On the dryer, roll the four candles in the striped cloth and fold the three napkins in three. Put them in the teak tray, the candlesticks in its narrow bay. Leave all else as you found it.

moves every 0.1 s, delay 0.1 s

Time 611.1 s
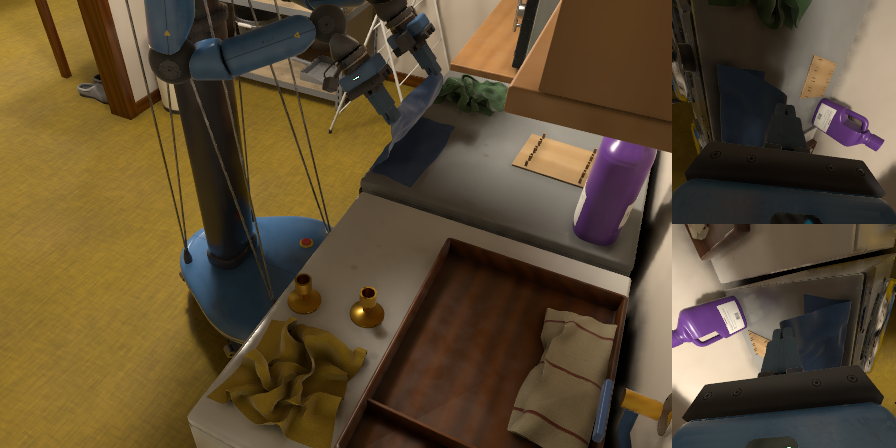C542 R530656502559574469434567534002e417628516 L559655552560574469566433466002e468627626

R509511495 L510511495
R509511495 L510511495
R510510496 L509510495
R509511495 L509510495
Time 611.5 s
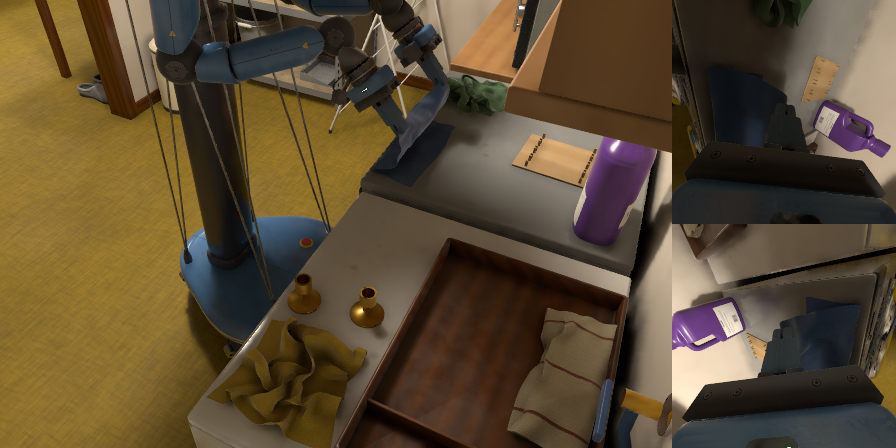C542 R535661499560574469434567534002e421628517 L563661550560574469566433466002e471628623

R509511495 L509511495
R509510495 L509511495
R509510496 L509510495
R508510496 L508509496
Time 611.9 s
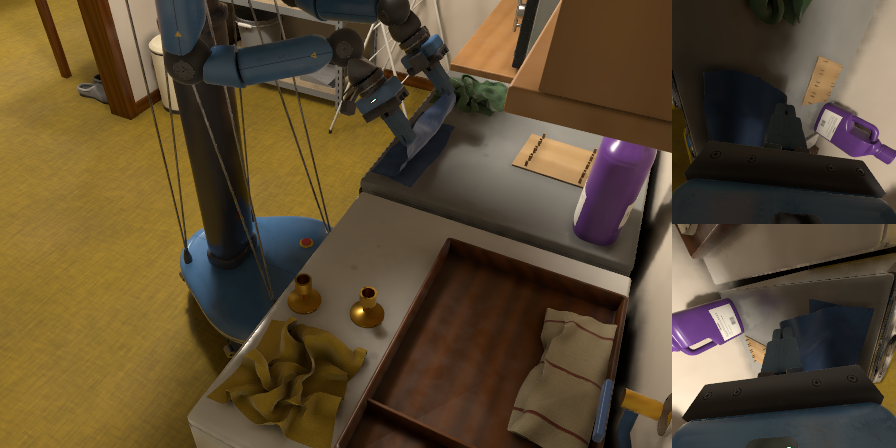C542 R539666497560574469434567534002e424629517 L567666548560574469566433466002e474628620

R507508496 L507508497
R505505497 L505506498
R503503499 L503504499
R501502500
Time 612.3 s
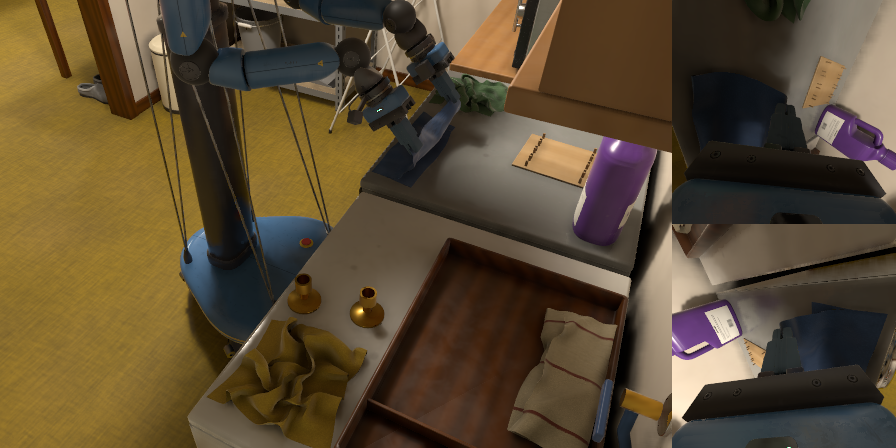C542 R542669495559574469434567534002e427629517 L570669546560574469566433466002e476629618

hold
L500499500
hold
hold
R498497501 L498497501
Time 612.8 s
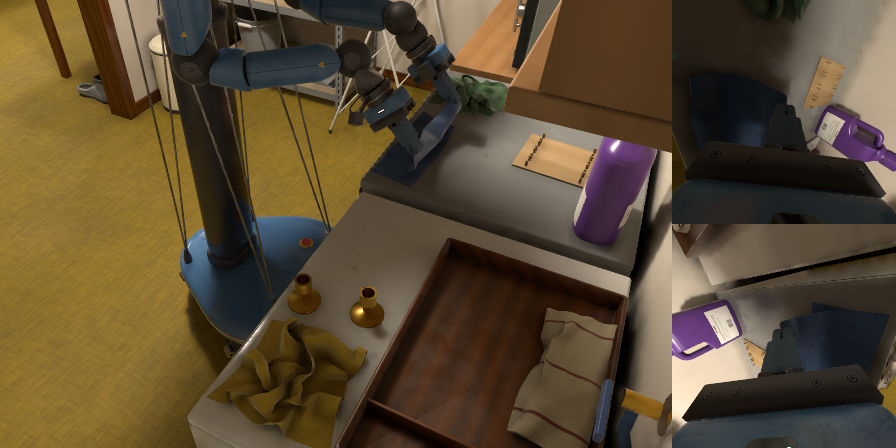C542 R543670495560574469434567534002e428629517 L571670546560574469566433466002e476629617

R496493502 L496494502
R494490503 L494492503
R492487504 L492489504
R490486505 L491487504
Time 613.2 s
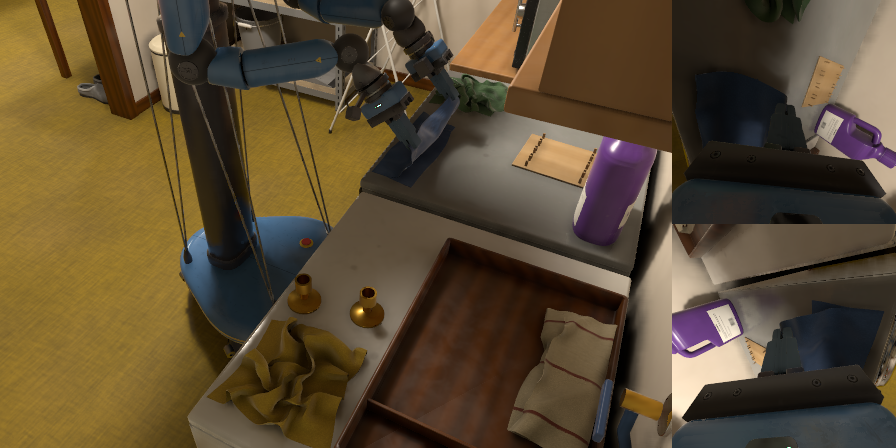C542 R541667496559574469434567534002e426629517 L569667547560574469566433466002e475629618

R491486505 L491487504
R491486504 L491487505
R490485505 L491487505
R490485505 L491487504
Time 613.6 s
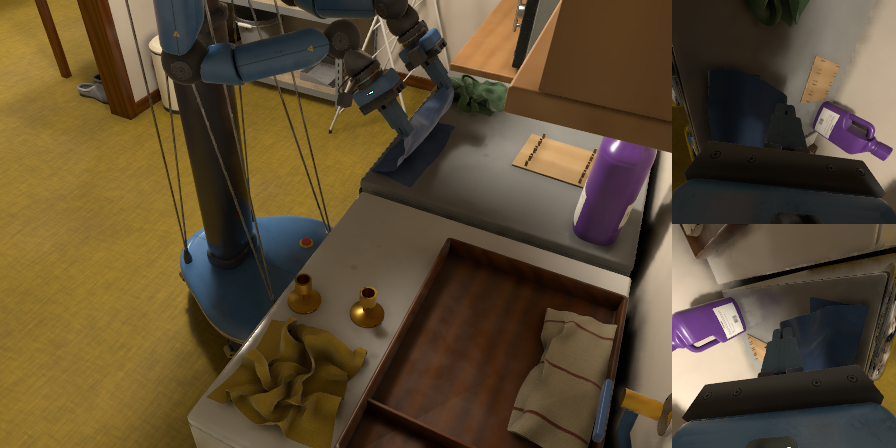C542 R537661498559574469434567534002e423629517 L565662549560574469566433466002e472628621

R491485505 L491487505
R490486505 L491486505
R490486505 L491487505
R491487505 L491488504
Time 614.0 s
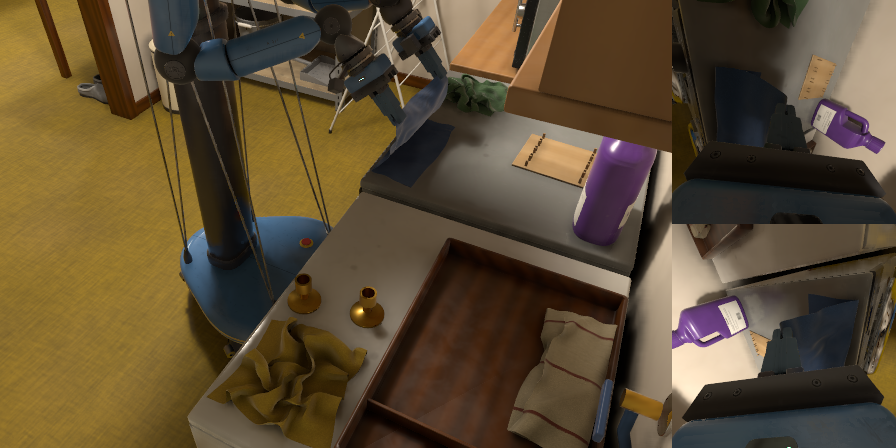C542 R533655500560574469434567534002e420628517 L561656551560574469566433466002e470628624

R493489504 L492490504
R495492503 L495492503
R496495502 L497495501
hold
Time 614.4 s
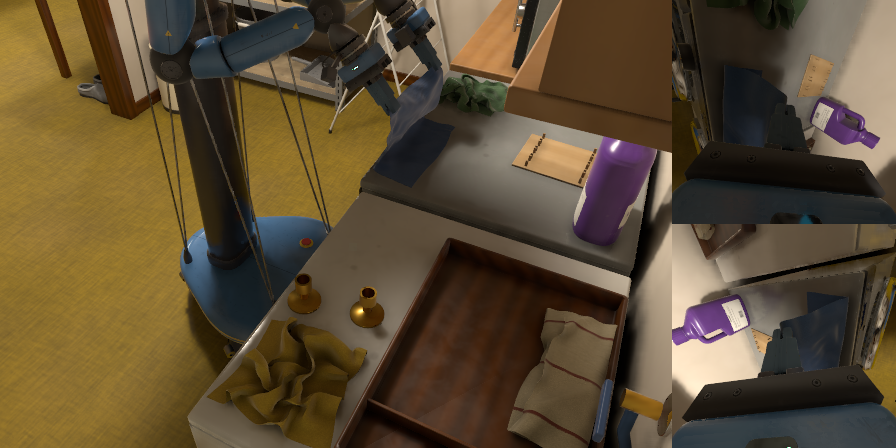C542 R529650502560574469434567534002e418628516 L558651553560574469566433466002e468627626

hold
L500500501
hold
hold
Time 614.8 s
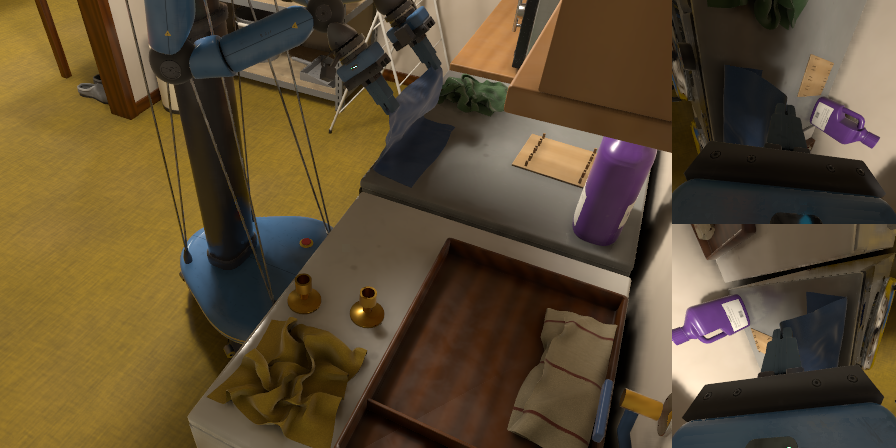C542 R529649502559574469434567534002e417628516 L558651553560574469566433466002e468627626

hold
R502501499 L501501499500500501500
R504504498 L503503498
R506507497500500501500 L506505497
R507509496 L507507496
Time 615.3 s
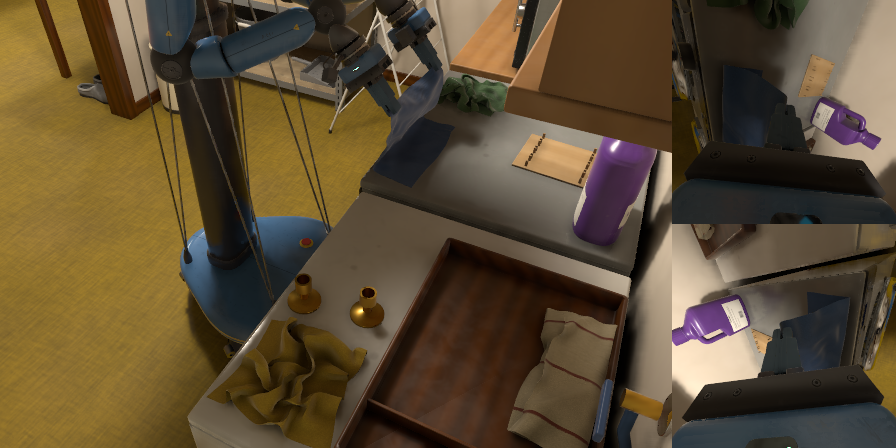C542 R530651502559574469434567534002e418628516 L559652552559575469566433466002e469627625

R508510496501500501500 L507508496501500501500
R508510496501500501500 L507508496
R508510496 L508509496
R508511496500500501500 L508509496500500501500
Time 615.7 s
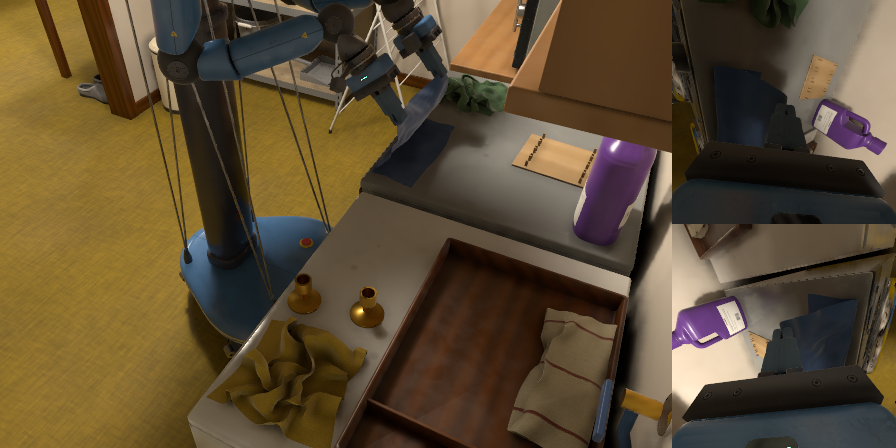C542 R534655500558575470433566535002e421628517 L562656550559575470567434465002e471628623

R508511496 L507509497
R508510496501500501500 L507510497501500501500
R507511496 L508510496501500501500
R507511496501500501500 L507510496501500502500
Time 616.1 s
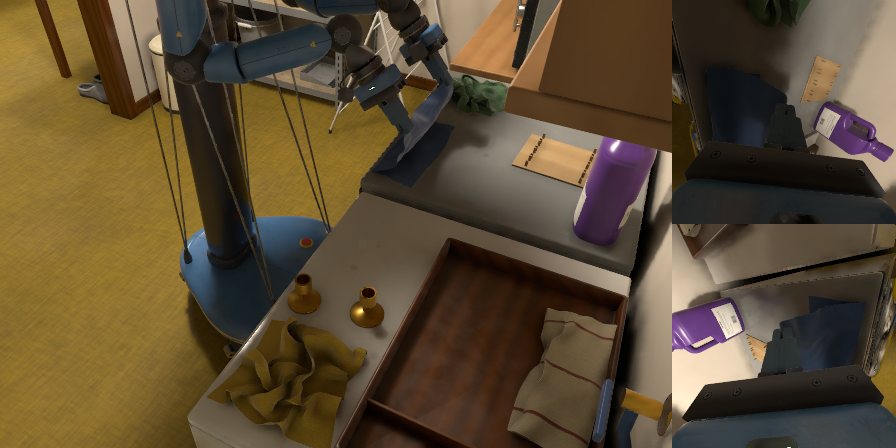C542 R537660498557576470432564535002e424629517 L565660549557576471568436465002e473628620

R508511496501500502500 L507510496
R508511496501500502500 L507510496501500502500
R507512496501500502500 L507511497
R507512497 L507512497501500502500
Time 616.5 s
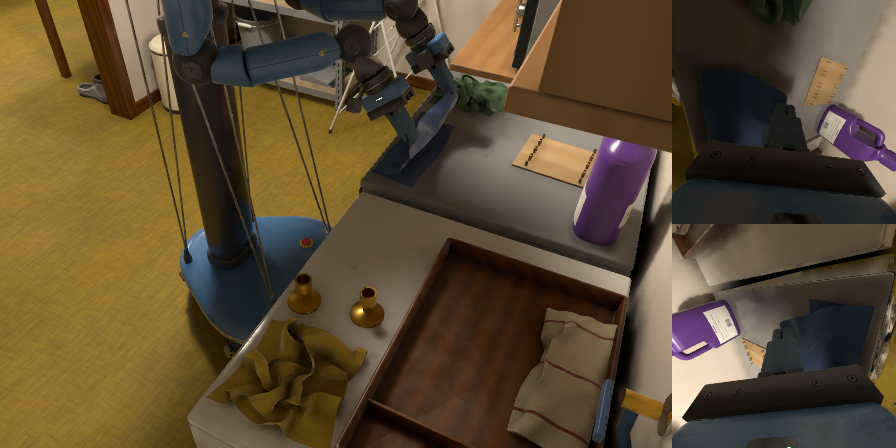C542 R540665496555578471431562536002e428629517 L569665547555578472570438464002e477629617

R507511497501500502500 L507512496
R506511496 L507512496501500502500
R506510496501500502500 L506511497
R505509497 L505509497
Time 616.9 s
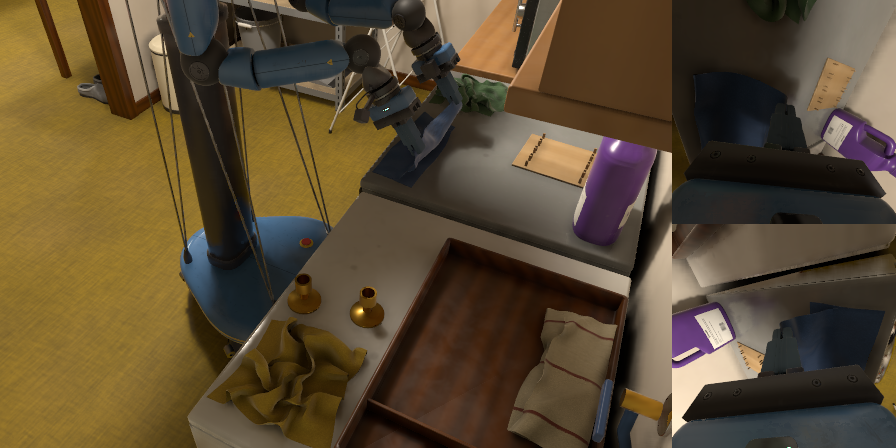C542 R543670495553580472429560537002e432629517 L572670545553580473571440463002e480629614

R503506499 L503507498500500501500
R502504500 L502504499
R501502500
hold
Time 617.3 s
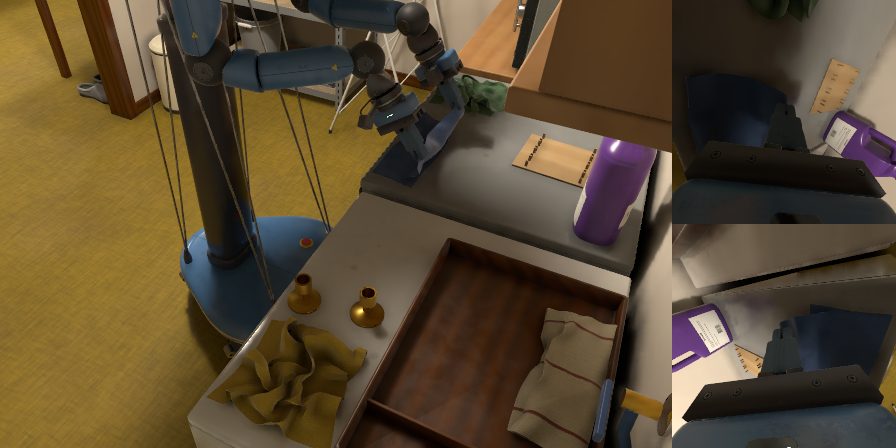C542 R545673494553581473429559537002e434629517 L573673544552581473572441463002e482629612

hold
L500500500
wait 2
R499502500 L500502500
R498505501 L499504501
R497508501499500499500 L498506501500500499500
R497509502 L498508501499500498500
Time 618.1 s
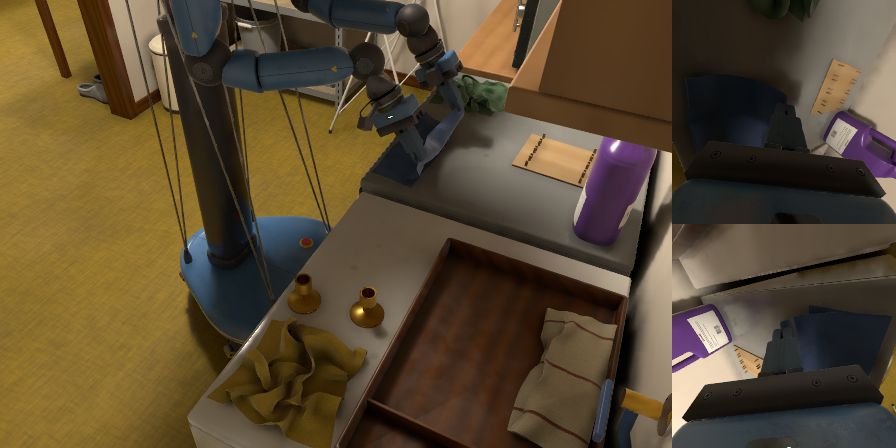C542 R545674494552581473429559537002e434629517 L573674545552581473572441463002e482629613

R496509503499500498500 L497508502499500498500
R495508503499500497500 L496507502499500498500
R493506503499500497500 L494506503499500497500
R492504504499500497500 L493505503498500497500
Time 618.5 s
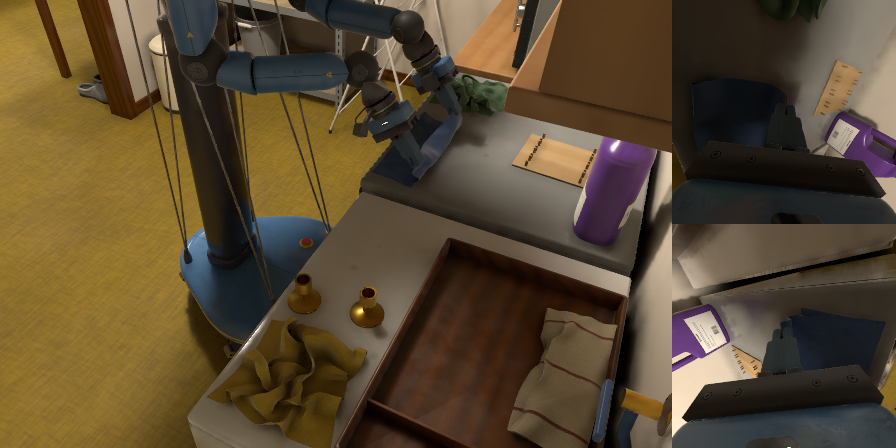C542 R543678495555578471430562536002e431629517 L572677545555579472570438464002e479629614

R490504505498500497500 L492504503498501496500
R489504505498500497500 L491504505498501496500
R489503505498500496500 L491504505498500497500
R490503505498500496500 L491504505498500497500
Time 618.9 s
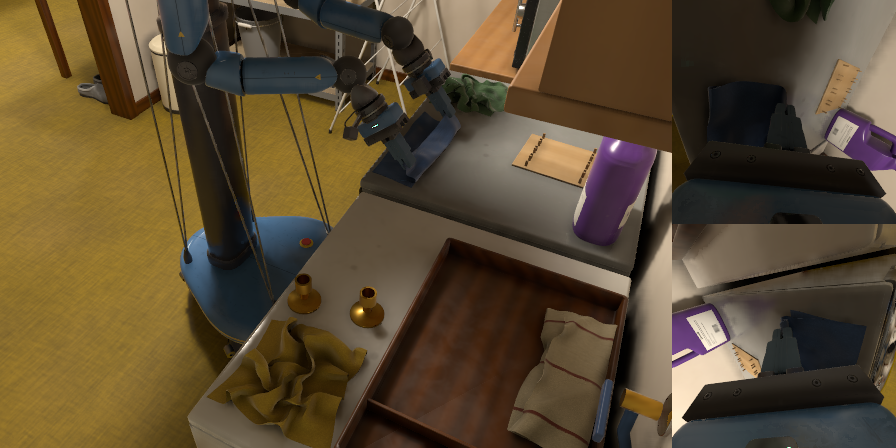C542 R539680497558575469433566535002e425629517 L569680547559575469566434465002e475629618

R490504506499499497500 L491503505498500497500
R490504506499500497500 L491504505499500497500
R490504505498500497500 L491504504499500497500
R491504505 L491504504499500497500
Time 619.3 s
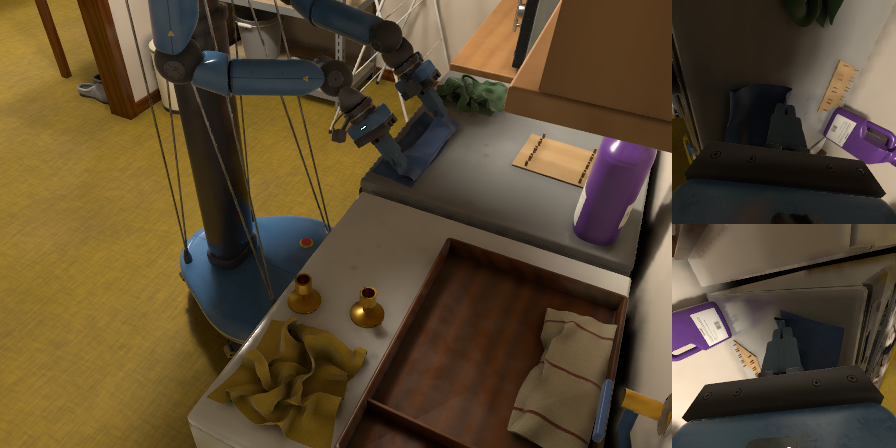C542 R534682500562571468437570533002e419628517 L565681549562571467563430467002e471628623

R490504505499500498500 L491504505498500497500
R490503505499500497500 L490504505498500498500
R490504505499500497500 L490504505499500498500
R491503505498500497500 L491503504499500497500
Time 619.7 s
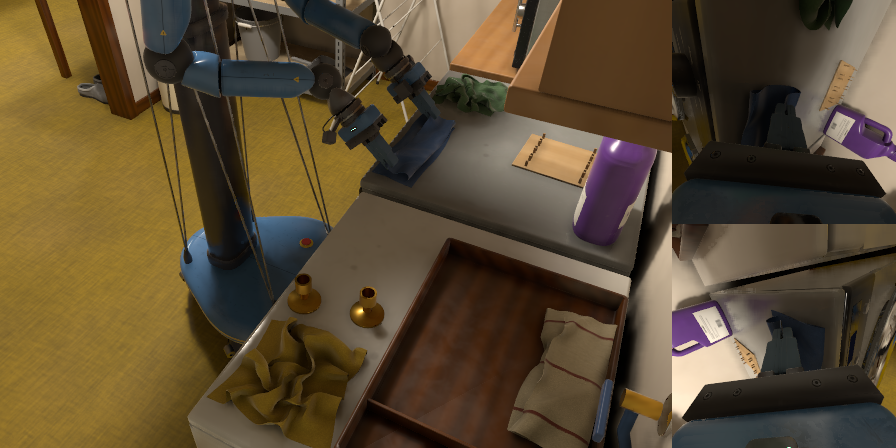C542 R530683502565568466440573532002e414627515 L561683551565568466560427469002e467627627

R491503504498500498500 L492503504499500497500
R492503503499500498500 L493503504499500498500
R495502503 L495502503
R497502502500500499500 L496501502499500499500
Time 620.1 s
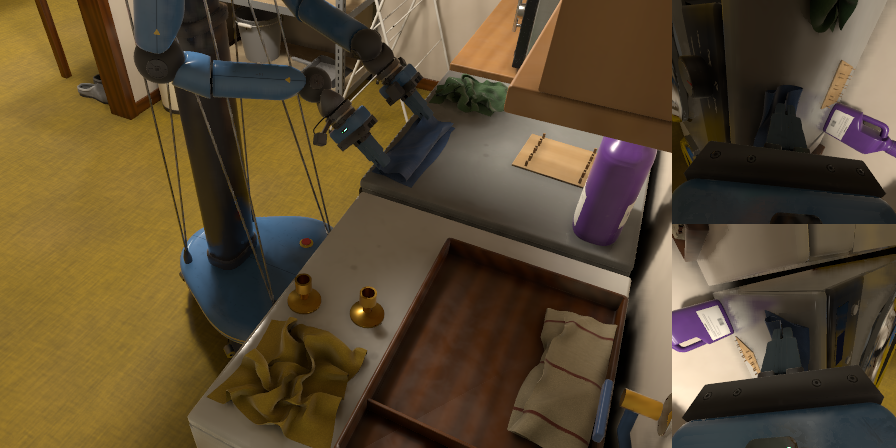C542 R526685504568565465442576530002e410626514 L557685553567565465558424470002e465626630

L498500501
R499500500
hold
hold
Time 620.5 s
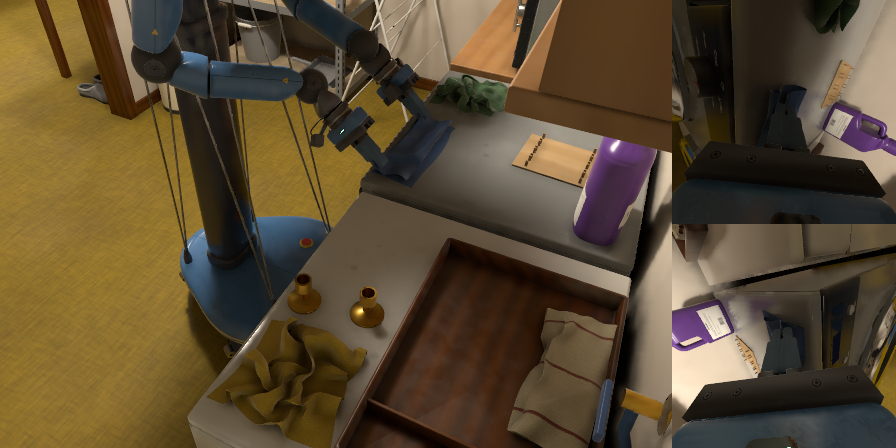C542 R525685504568564465443577530002e409626514 L556685554568564464557423470002e464625632

hold
R501499500500500500524 L500499500500500500524
R501497500 L501498500
L501497500
R500497500 L500496500
R501497499 L500497500
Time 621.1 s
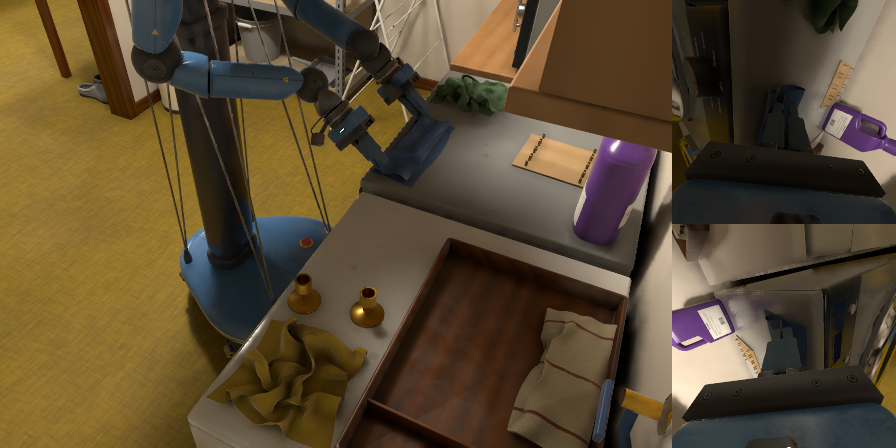C542 R526685504568564465443577530002e409626514 L556684554568564464557423470009e464625631

R501497499 L500498500
hold
L500499500
hold
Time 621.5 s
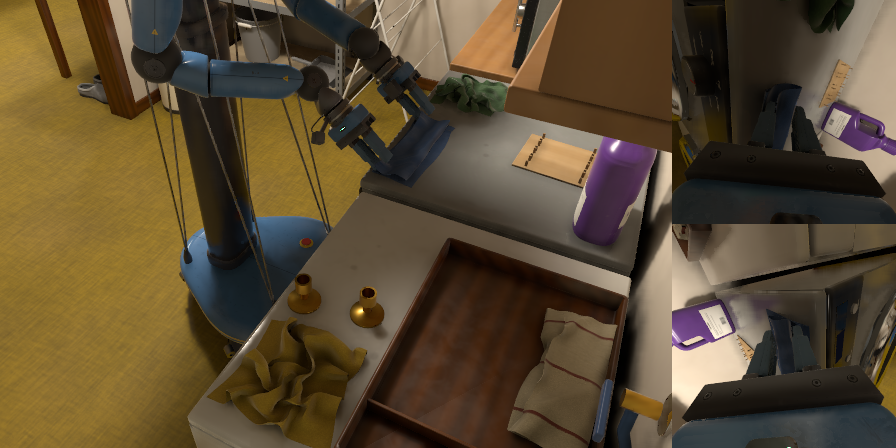C542 R526684504568564465443577530026e409626514 L556683553568564464557423470026e464625632

hold
R497500501 L498500501
R495500502 L496500503
R493499503 L494499504
R491499504 L492499504
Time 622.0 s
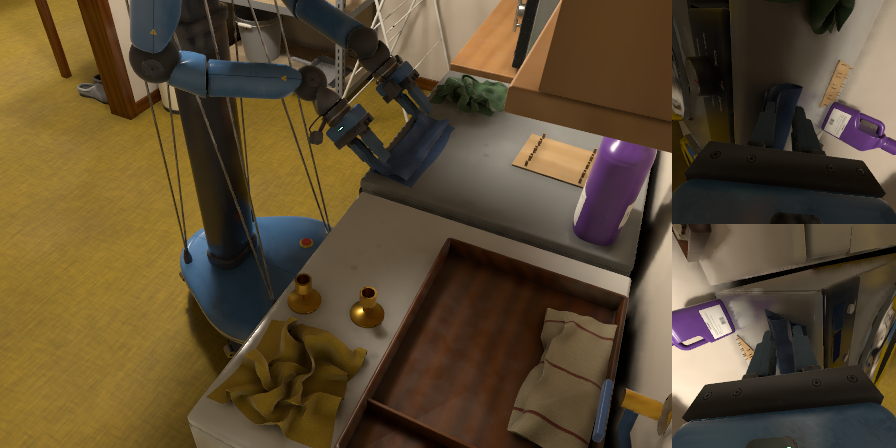C542 R525684504568564465443577530026e408626513 L555683554568564464557423470026e464625632

R490499505 L490500505
R491499505 L490499505
R493498506501500503500 L490498504502499503500
R494498507503500506500 L490498502503500506500
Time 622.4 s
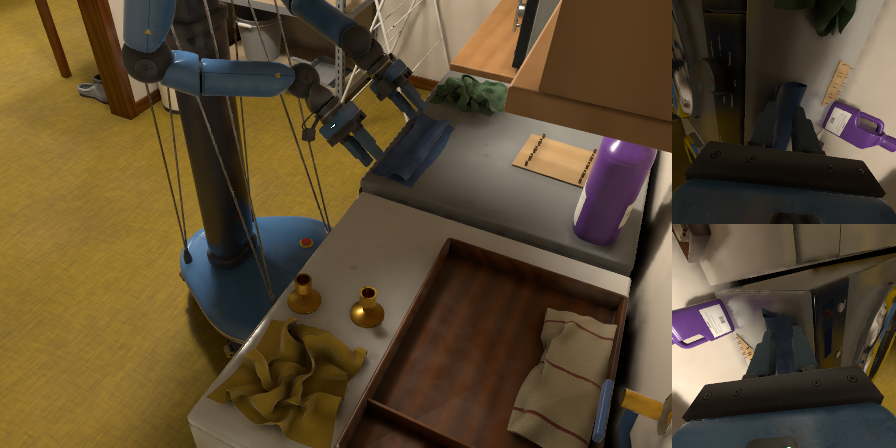C542 R521683507568565465443576530026e405625511 L551683556568565465557424470026e462624636

R496498506503500507500 L491498501504500507500
R497497506503500507500 L492498501504500507500
R498497505503500505500 L494497500502500505500
R499497504502500503500 L496498499501500503500
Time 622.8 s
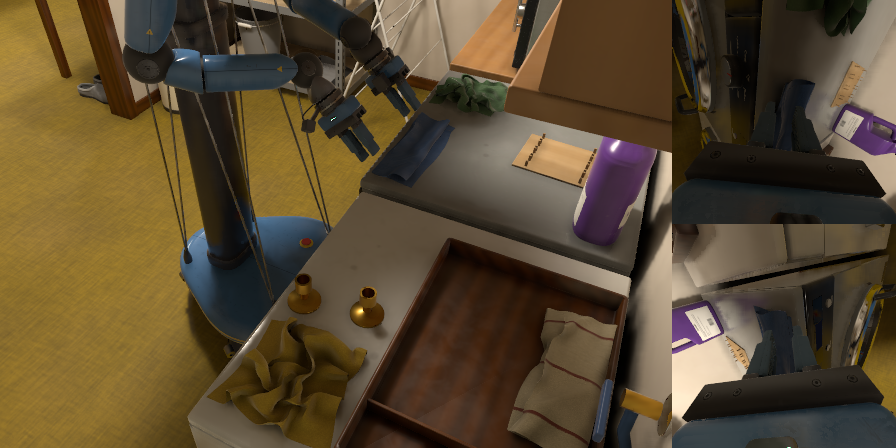C542 R519682509561573468435569533026e406625511 L547682557561573469565431466026e462624637

L498499500
hold
hold
hold
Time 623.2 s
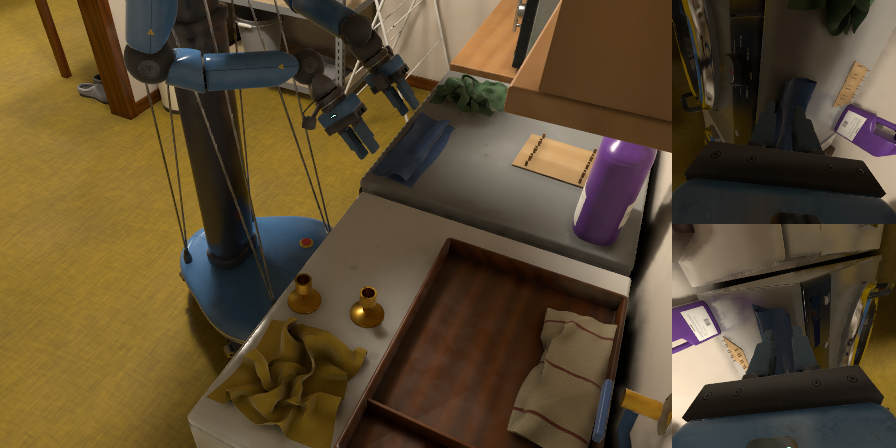C542 R519681510560574469434567534026e407625511 L546681557560574469566433466026e462624637

R501500500501500502540 L501500500501500502540
R503500500503500505540 L502501501503500505540
R504501500504500507540 L503501501504500508540
R505503500505500509540 L504502501505500509540
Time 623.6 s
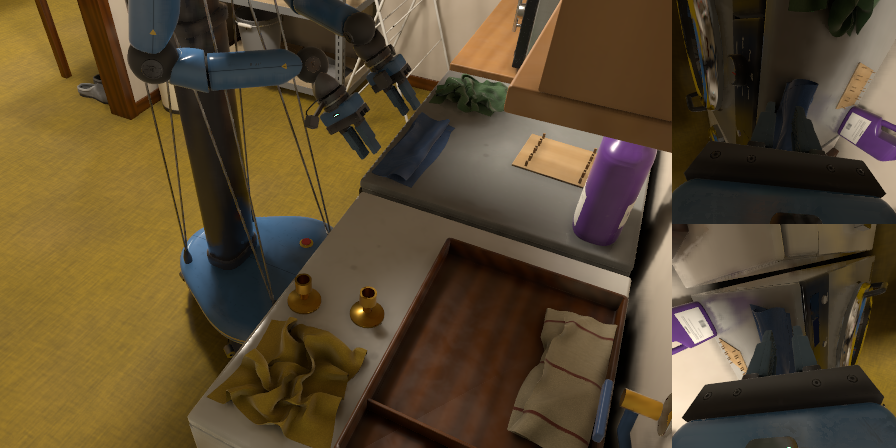C542 R519682510556578471431563536032e408626512 L547682557556578471569437464033e463624635

R506505499505500510540 L506505500505500510540
R505507498505500510500 L506508498505500510500
R505510498505500510500 L507510497505500510500
R504513498504500509500 L507513497505500509500
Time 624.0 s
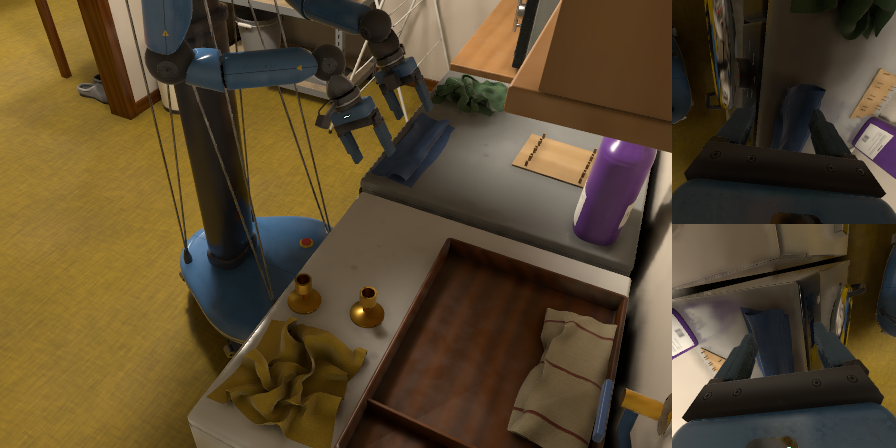C542 R522684510544587478423549540080e415628515 L549684557544587477577451460080e467627628

R503514499503500506500 L505514497503500505500
R501514500 L502514499
R499513500 L500512500
R498511500 L499511500500500500500
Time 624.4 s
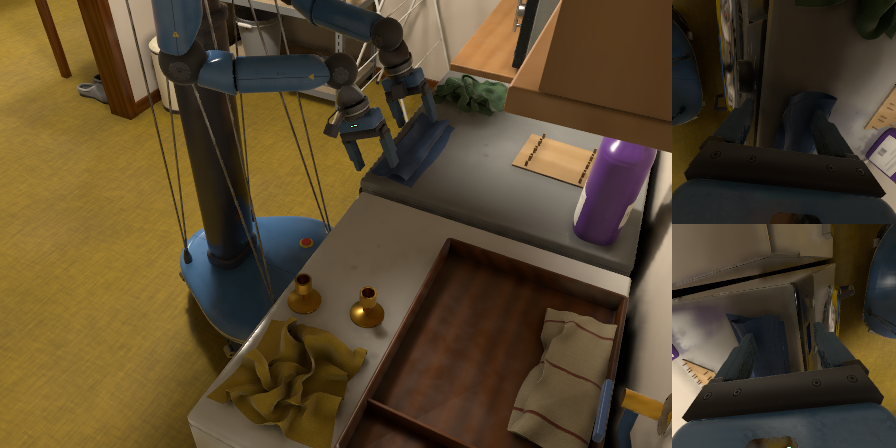C542 R523691509537591481419542542080e421628516 L551691556538591481580458458080e471628622

R499508500 L499508500
R500505500 L500505500
R501502500 L501503500
hold
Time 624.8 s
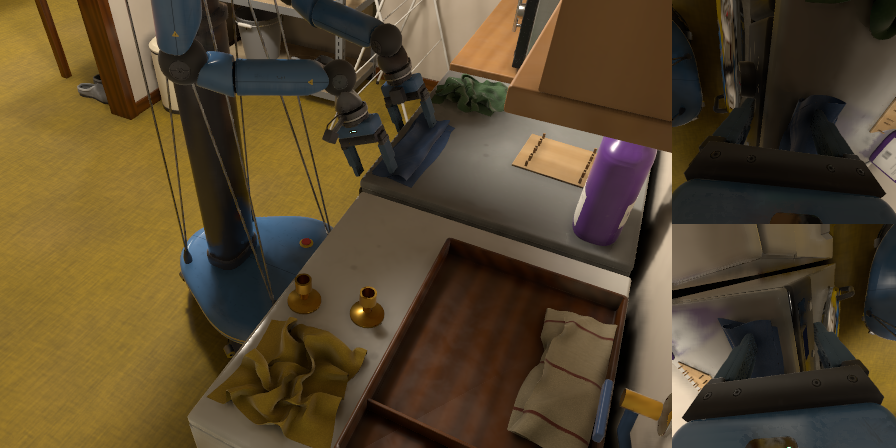C542 R523694509538591481420542542080e422628516 L551694556538591481580458458080e472628622

R500501500
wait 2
R499501501 L498501501
R498501501 L496501502
R496501502 L494501504
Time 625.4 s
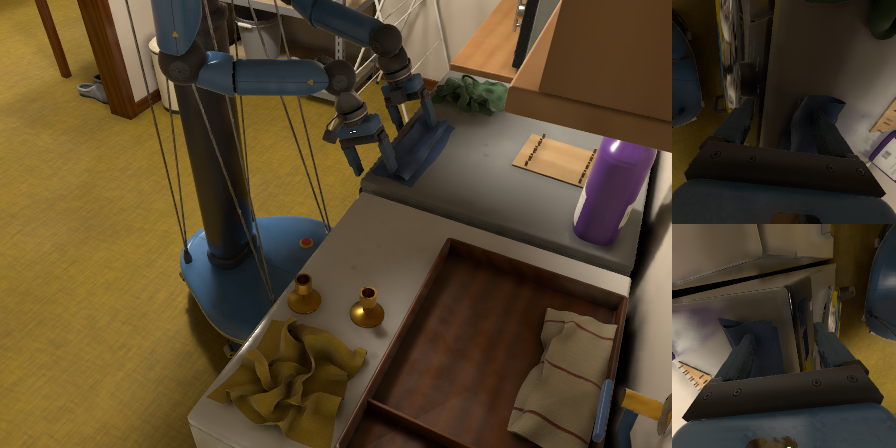C542 R522694509538591480420543542080e421628516 L551694556538590480580457458080e472628622

R494501503 L492501505
R493501503 L491501504
R493501503 L491501504
R494501503 L491501505
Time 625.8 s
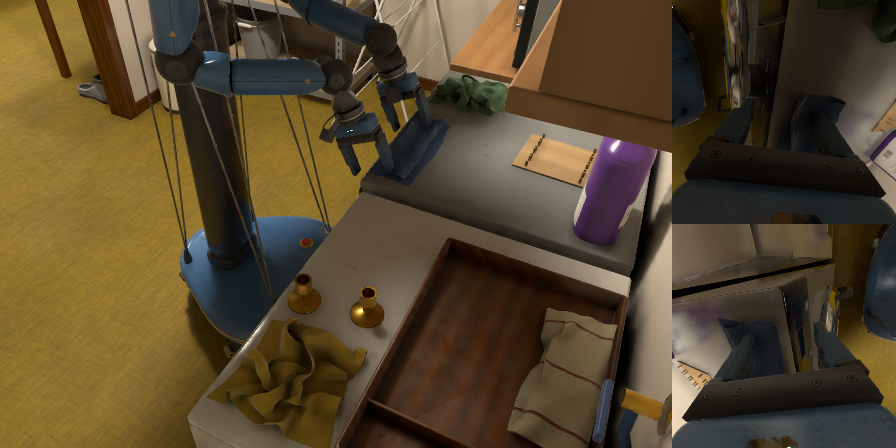C542 R521694510538590480420543542080e420628516 L548694557538590480580457458080e470627624

R494501503 L491501505
R493501503 L491501504
R493501504 L491500504
R494501503 L491501504
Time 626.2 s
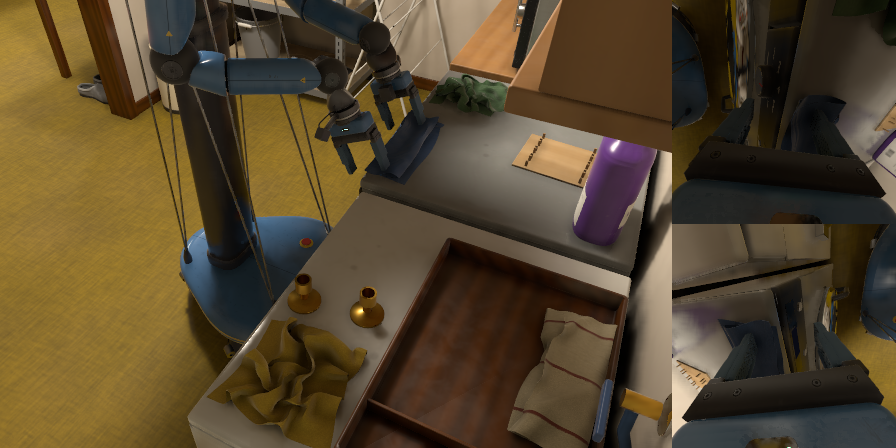C542 R518694511538590480420543542080e417628515 L544694559538590480580457458080e467627627

R495501502 L492501504
R496501502 L494501503
R497501502
L499501501
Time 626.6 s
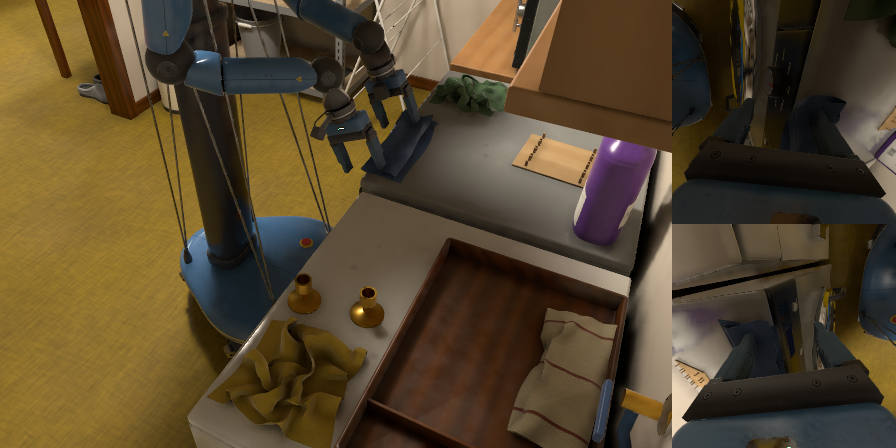C542 R516694513538590480420543542080e415628515 L541694561538590480580457458080e465626630

R499501500
L499501500
hold
hold
R499497500499500499500 L499496501500500500500
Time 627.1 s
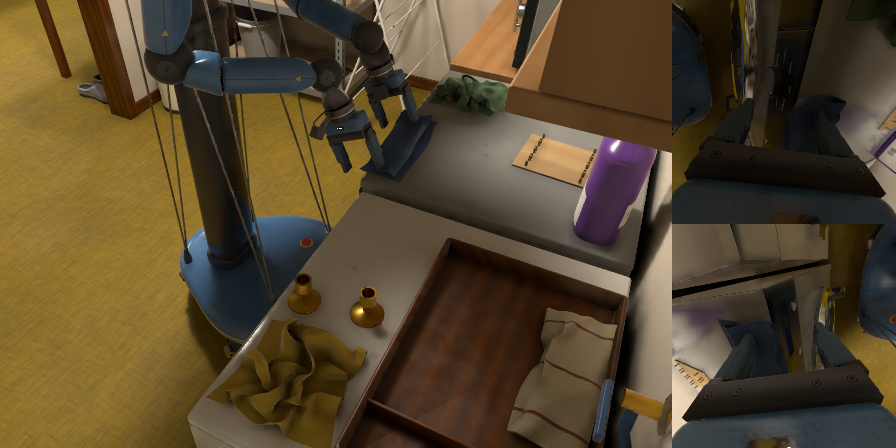C542 R516694513538590480420543542080e415627515 L541694561538590480580457458080e465626630

R499492500499500498500 L499492501499500498500
R499489500499500497500 L499490500498500497500
R499490501499500497500 L499490500498500497500
R499494501 L500493500
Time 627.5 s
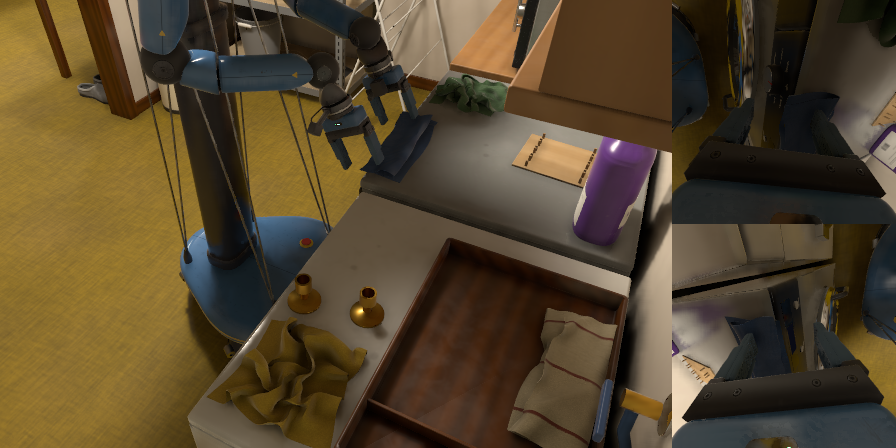C542 R515690513541589479421546541080e413627514 L540691561541589479579454459080e464625632

hold
hold
hold
hold
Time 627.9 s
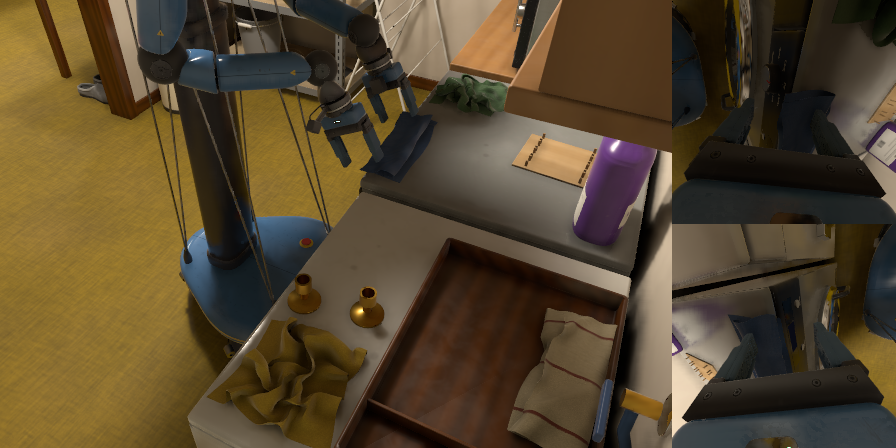C542 R515689513542588479422547541080e412627514 L540689561542588478578453459080e463625633

R500499500498500497492 L500499500499500498492
R500499500497500495500 L500498500497500495500
R500499500496500492500 L500498500496500492500
R501498500495500490500 L501499499495500490500
